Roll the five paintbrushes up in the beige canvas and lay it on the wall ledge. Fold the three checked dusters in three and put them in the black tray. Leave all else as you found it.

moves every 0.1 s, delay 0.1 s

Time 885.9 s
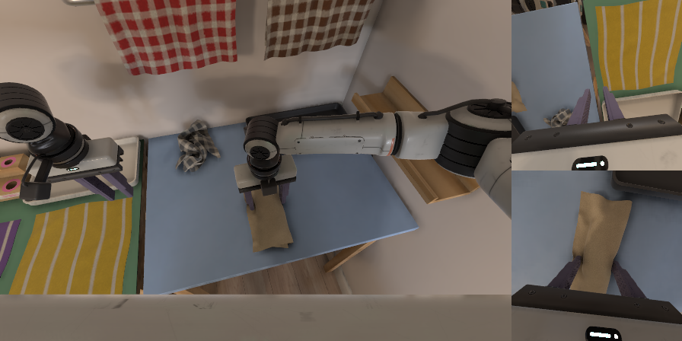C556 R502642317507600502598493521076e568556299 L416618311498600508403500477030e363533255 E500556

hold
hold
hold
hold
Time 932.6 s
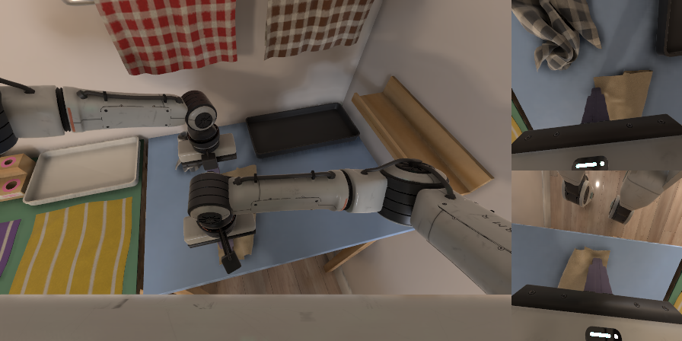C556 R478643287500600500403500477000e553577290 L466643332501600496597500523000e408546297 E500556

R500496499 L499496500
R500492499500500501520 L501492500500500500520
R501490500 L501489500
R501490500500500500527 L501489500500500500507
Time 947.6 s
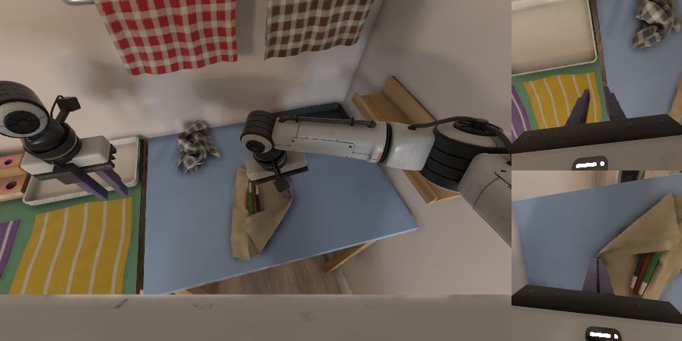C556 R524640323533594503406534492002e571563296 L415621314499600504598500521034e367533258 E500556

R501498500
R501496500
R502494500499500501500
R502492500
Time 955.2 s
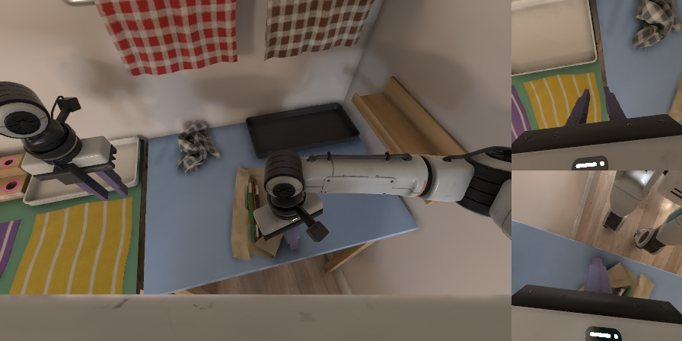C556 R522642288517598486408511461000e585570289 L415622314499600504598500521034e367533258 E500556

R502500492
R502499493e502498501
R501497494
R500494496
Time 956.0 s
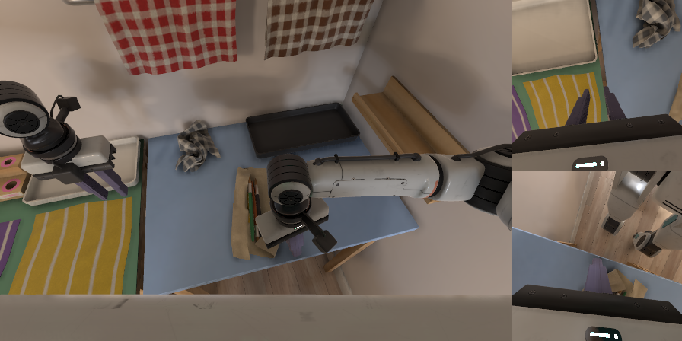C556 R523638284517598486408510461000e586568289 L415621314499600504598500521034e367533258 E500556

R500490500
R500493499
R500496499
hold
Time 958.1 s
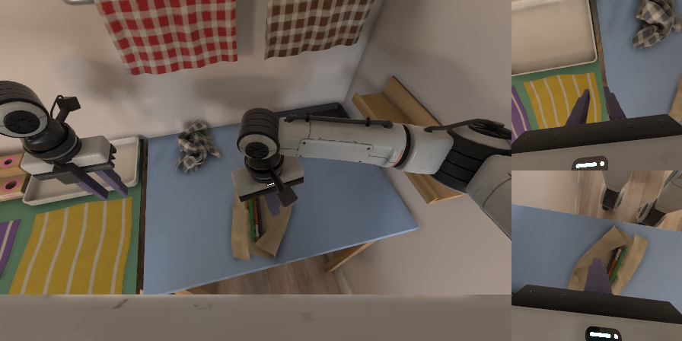C556 R511631307516599497404514475000e575563295 L415621314499600504598500521034e367533258 E500556

R497501506501501501500
R499500503
hold
hold
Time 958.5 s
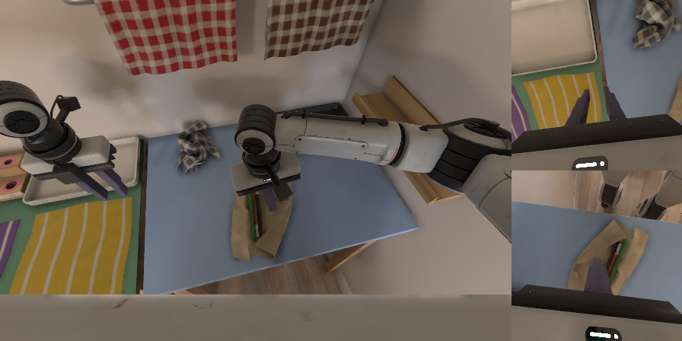C556 R510631309515599497404514477000e573563296 L415621314499600504598500521034e367533258 E500556

hold
R500501499501502500500
R500502499501504500510
R501503498500507501508
R502504497501510502512e506502498
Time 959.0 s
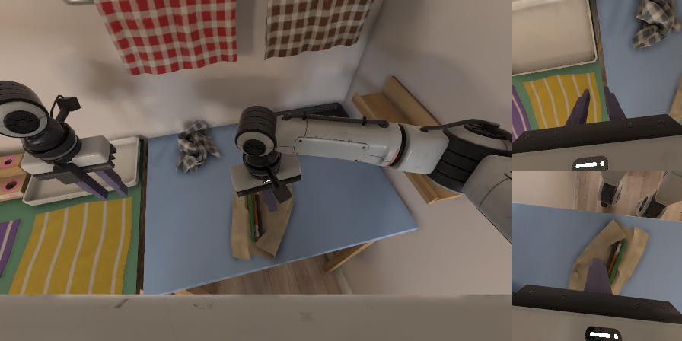C556 R510632309515599498403514480000e574564295 L415621314499600504598500521034e367533258 E500556

R502505495502512502500e508503497
R502505495502514502508e508506495
R502506495501515503500e509507494
R502506496501515503506
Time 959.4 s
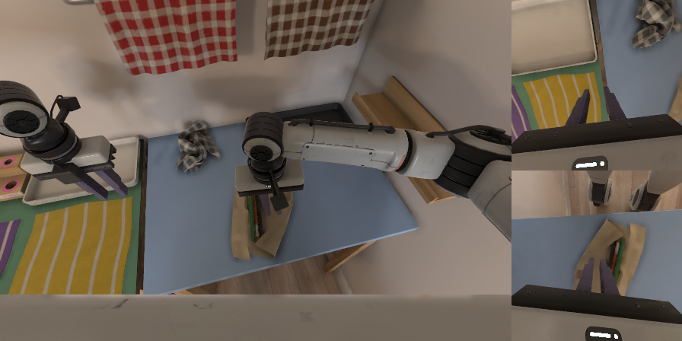C556 R511634307511599498401511498018e577566294 L415621314499600505598500521034e367533258 E500556

R502506496502515502500
R502506495502514502506
R502506496501513503500
R502506497501511502500
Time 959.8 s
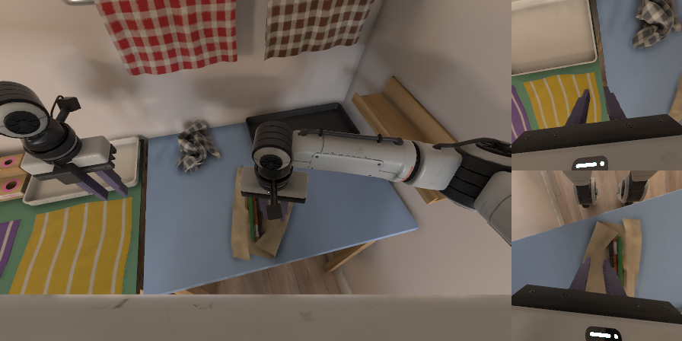C556 R512637305507600498403507521030e580569291 L415621314499600504598500521034e367533258 E500556

R501507497501508501500
R500507498501505501500
R500507499
R501507500
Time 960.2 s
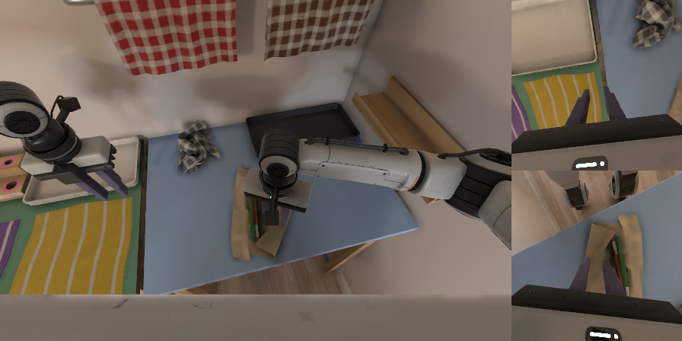C556 R512640304504600499406504534030e583572289 L415621314499600504598500521034e367533258 E500556

R501507500
R501506499
R502504498
R503503497500499500500
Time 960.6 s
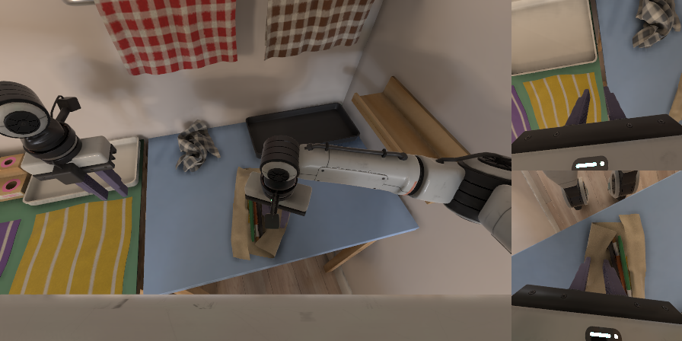C556 R512642304504600499406504534030e583573288 L415621314499600504598500521034e367533258 E500556

R503501496
R503500495499499499500
R504500495499499499500
R504500496500499500500
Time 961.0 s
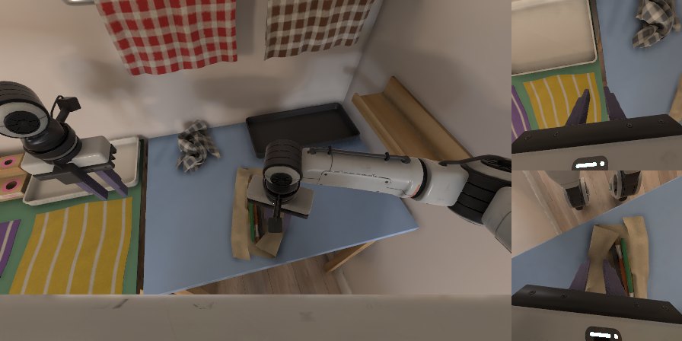C556 R514643302505600499406505533030e584573287 L415621314499600504598500521034e367533258 E500556

R505500496500499500500
R505500495500499499500
R504500495500498499500
R504500496
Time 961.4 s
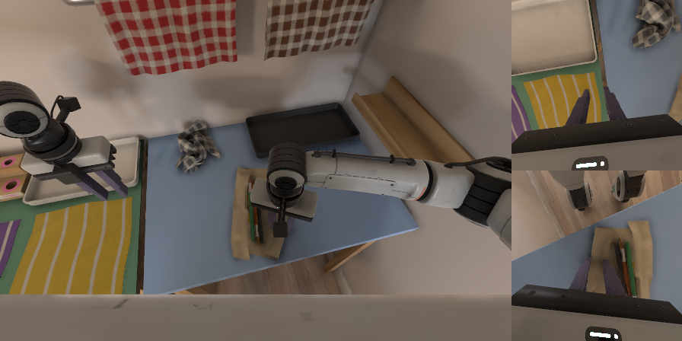C556 R516643300505600499405506531030e586573286 L415621314499600504598500521034e367533258 E500556

R504500496499499500500
R504500495499499499500
R504499494499498499500
R503500494499497499500
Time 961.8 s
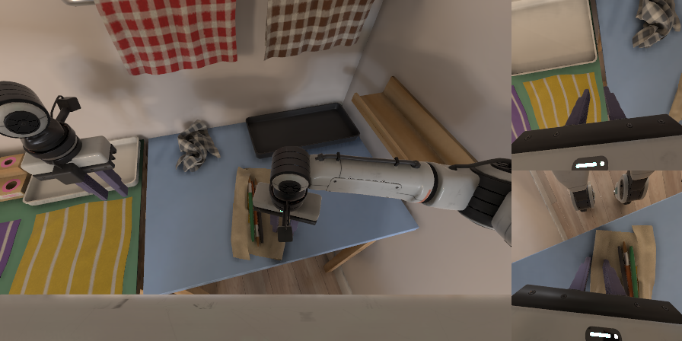C556 R518643298506600498405507529030e587573286 L415621314499600504598500521034e367533258 E500556

R503500494498497499500
R503500493498497499500
R504500493498498499500
R504500493497498499500
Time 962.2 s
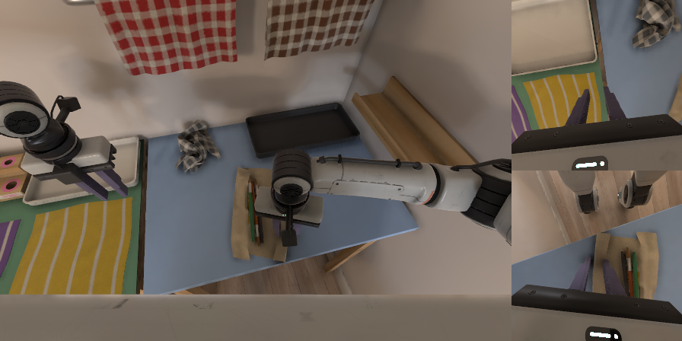C556 R519643295508600496403508525030e588573286 L415621314499600504598500521034e367533258 E500556

R504499493497497499500
R504499493498497499500
R504500493498497499500
R503500493498497499500e502497501
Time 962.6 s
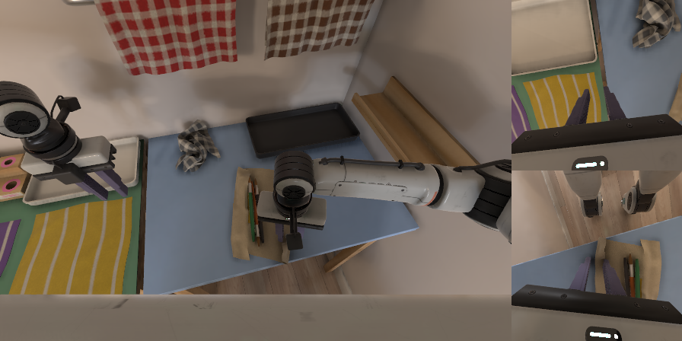C556 R521643292509599493403510520030e589573285 L415621314499600504598500521034e367533258 E500556

R503500493498498499500e502497502
R503500494498498500500
R503500493498498500500
R503499493
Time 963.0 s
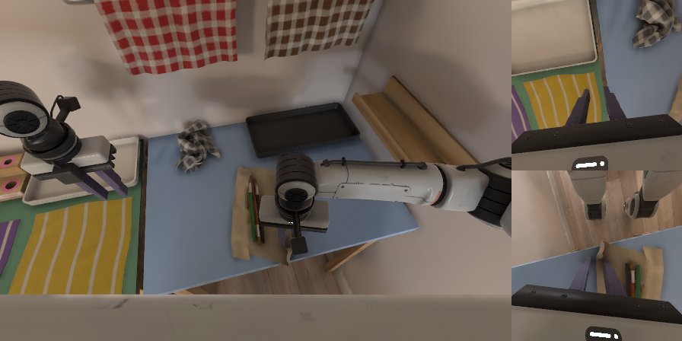C556 R522642289510599490402512516030e590572286 L415621314499600504598500521034e367533258 E500556

R502499492
R501499492
R501498494
R501496495499499499500
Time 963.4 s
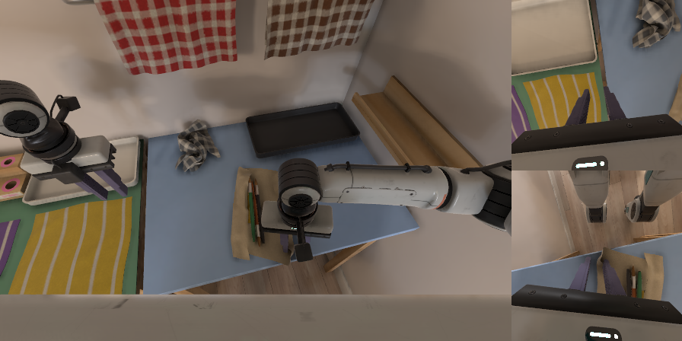C556 R523642286510599490402512515030e591572285 L415621314499600504598500521034e367533258 E500556

R500493497
R498490500499499498500
R495488503498498498500
R493487506
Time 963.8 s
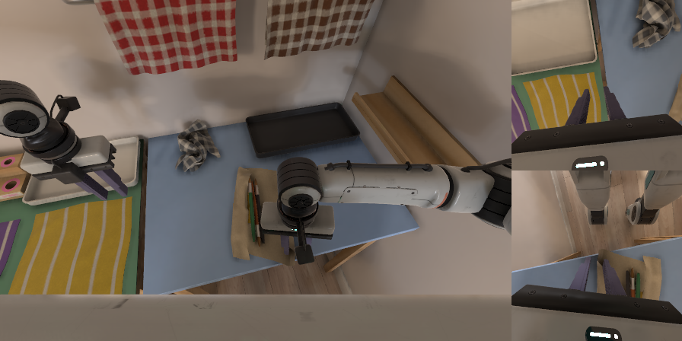C556 R523639285512599489402514514030e589572286 L415621314499600504598500521034e367533258 E500556

R491487510500498500500
R488489513502497501500
R485491516503496501500
R484491519504496502500
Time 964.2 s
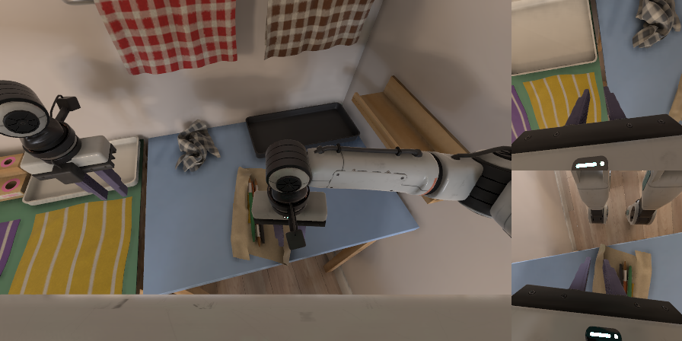C556 R519634289513599489402514510030e585569289 L415621314499600504598500521034e367533258 E500556

R484492520504497502500
R484492519504497502500
R485492517504497502500
R488494515504498502500
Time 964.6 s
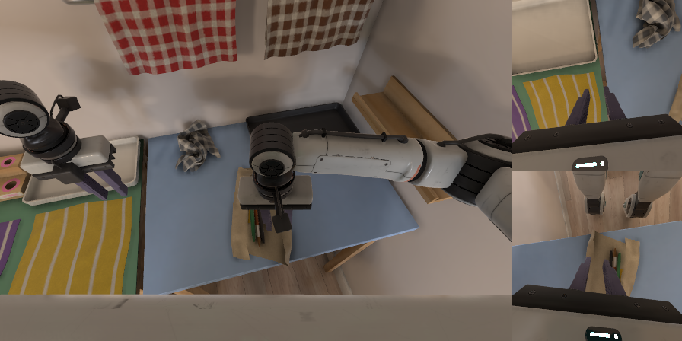C556 R512630297511599495401511506030e579567293 L415621314499600504598500521034e367533258 E500556

R491496511503498502500
R495497506
hold
R499500500
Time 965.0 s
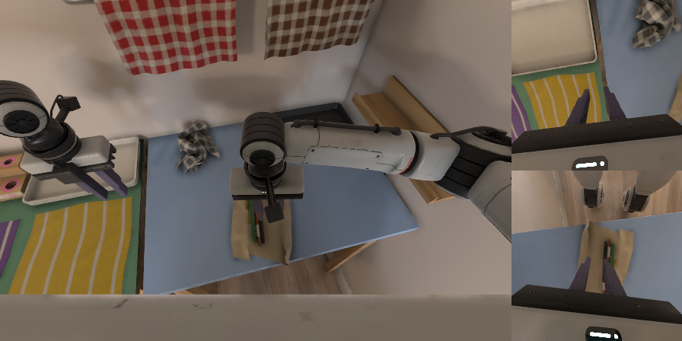C556 R508628302509600499400509503030e576565294 L415621314499600504598500521034e367533258 E500556

hold
R500500500
hold
R499501501
R497502503500499500497
R494504506500498501500
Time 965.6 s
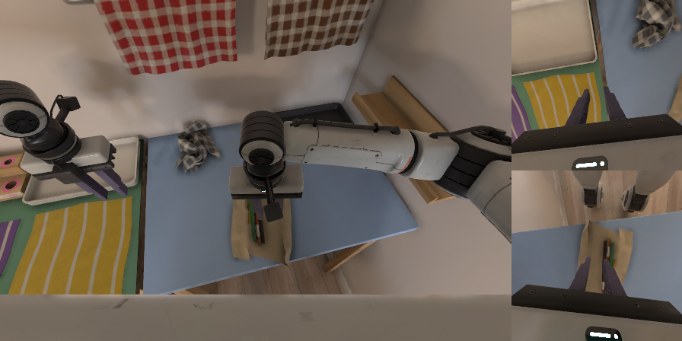C556 R507628302509600500400509503030e576565294 L415621314499600504598500521034e367533258 E500556

R492506509501498502500
R490507511501498503500
R489508512500498503496
R488508513500498503500
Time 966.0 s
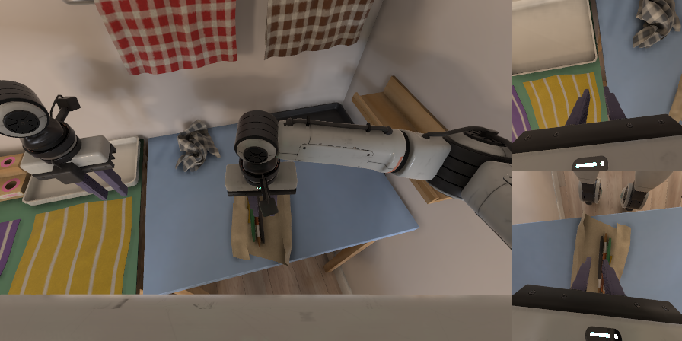C556 R504630306506600500400506500027e574566294 L415621314499600504598500521034e367533258 E500556

R488508512500498503500
R489508511500498503500
R490507510501498503500
R493507507
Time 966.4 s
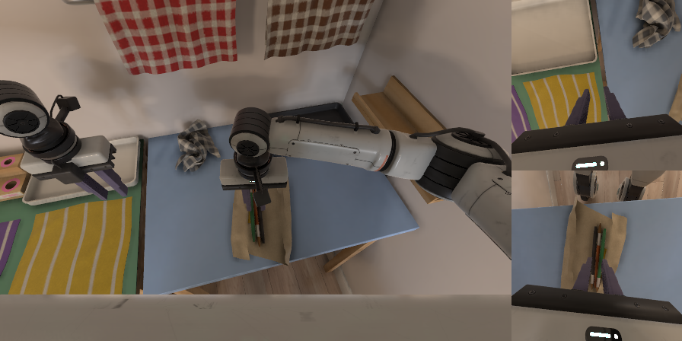C556 R499634311502600500400502497023e571567294 L415621314499600504598500521034e367533258 E500556

R496506504500499501497e497498501
R498506502
R500506501
R500506500
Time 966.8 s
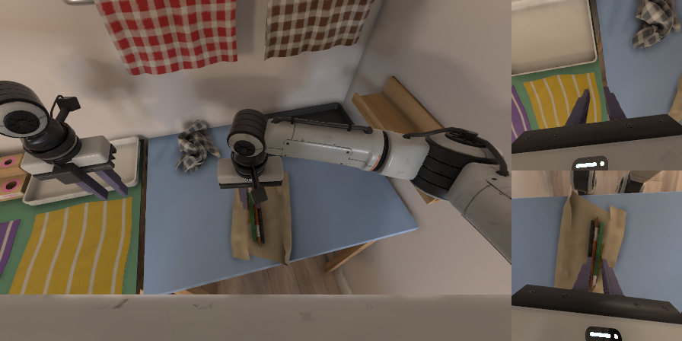C556 R497637314500600500400500496023e569567295 L415621314499600505598500521034e367533258 E500556

R500505500
R500505500
R500504500
R500503500
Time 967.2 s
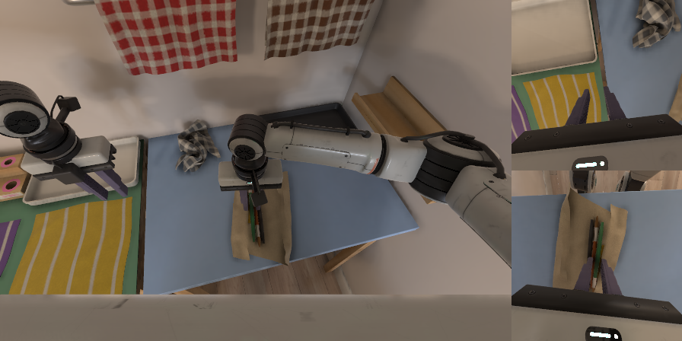C556 R497639314500600500400500496020e569568294 L415621314499600504598500521034e367533258 E500556

hold
R500501499
hold
R500500500
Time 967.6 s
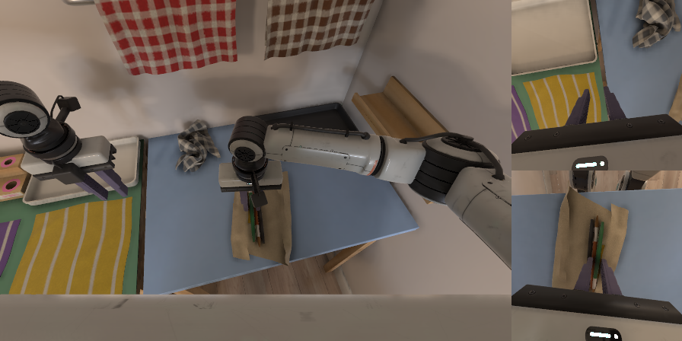C556 R497640313500600500400500496020e569569294 L415621314499600504598500521034e367533258 E500556

hold
R500500500500500500496
R500500500
R500500500500500500496
hold
R500500500500500500496
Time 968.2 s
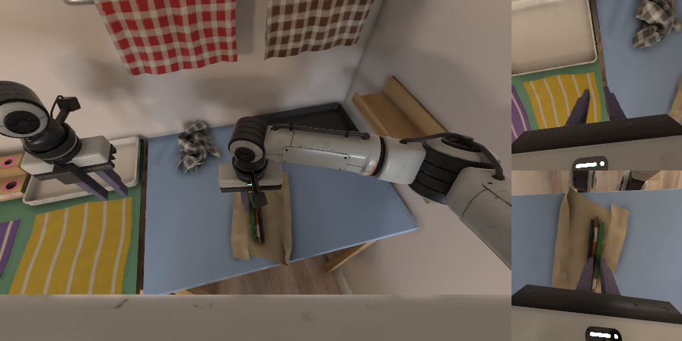C556 R497640313500600500400500496016e569569294 L415621314499600504598500521034e367533258 E500556

hold
R500500500500500500496
R500500500500500500497
hold
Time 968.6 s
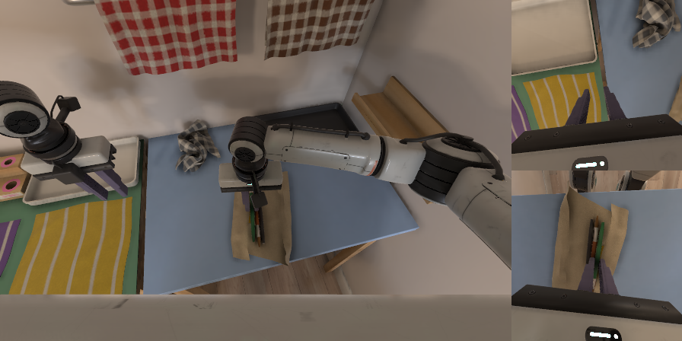C556 R497640313500600500400500496012e569569294 L415621314499600504598500521034e367533258 E500556

R500500500500500500497
R500500500500500500505
hold
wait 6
R500499500
